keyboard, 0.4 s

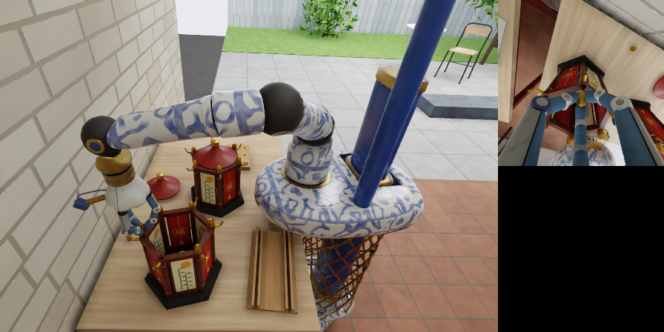R -236 531 456, 9 100 1, 8 -2 100, 12, tips 0 -13 146, 13 7 146, -13 7 146. Base. Camera 765, 3 60 80, 100 -4 0

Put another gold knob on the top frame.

> s1 x12
